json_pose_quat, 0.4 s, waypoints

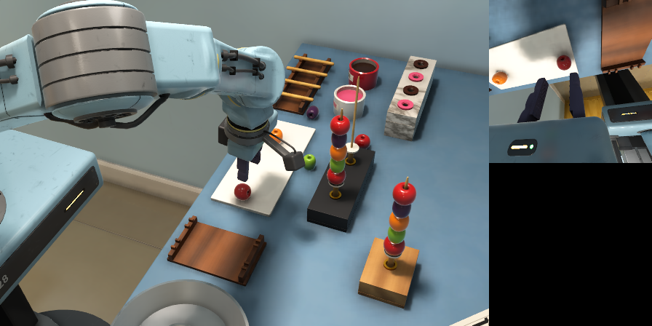R 432 276 90, -10 0 -100, -4 -100 1, 36. Camera 739 -334 740, -33 66 -68, 91 40 -5
{"arm": {"position": [0.432, 0.276, 0.090], "rotation": [0.002, 0.999, -0.021, -0.050], "gripper": 0.036}}

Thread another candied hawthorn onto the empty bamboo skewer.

{"arm": {"position": [0.423, 0.275, 0.080], "rotation": [-0.002, 0.996, -0.040, -0.076]}}
